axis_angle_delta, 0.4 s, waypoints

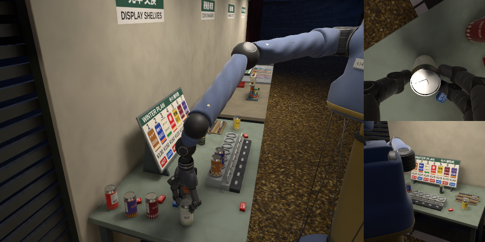R 989 -40 96, 0 0 -100, 28 -96 0, 42, tips 0 -33 176, 15 33 178, -15 31 178. Base. Camera 1285 725 797, -32 -87 -38, -94 35 -1

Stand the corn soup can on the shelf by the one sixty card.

position: -1.7 -2.8 6.7; rotation: 0.00 -0.01 -1.00 13.3; gripper: 2.7; thumb: 0.0 0.9 -0.2; index: 0.0 -0.8 -0.2; middle: 0.0 -0.6 -0.2
base: 0.0 0.0 0.0
